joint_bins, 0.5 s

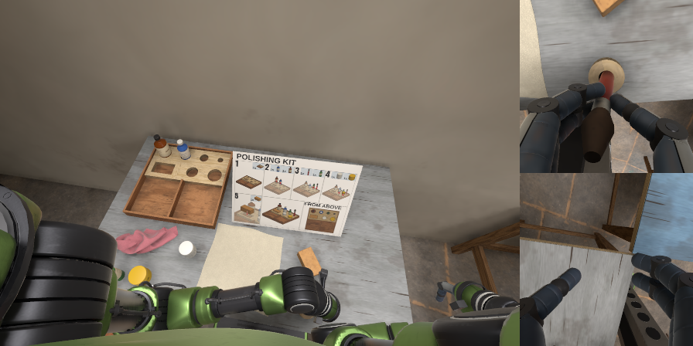R joints 74 -15 133 33 -110 102, 190 -483 161, -13 -13 -98, -95 -26 16, 53, tips 0 -36 146, 12 34 146, -12 34 146. L joints -74 -12 119 17 -71 153, 151 -134 103, 0 0 -100, -18 -98 0, 6, tips 0 11 144, 12 -10 146, -12 -14 146. Torso joints 696. Base. Camera 99 10 887, 52 8 -85, 16 -99 0

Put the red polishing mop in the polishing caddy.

128 128 128 128 128 128 108 128 128 128 128 128 128 128 128 128 152 124 171 138 86 125 0 128 127 128 128 128 128 128 128 128 128 128 128 128
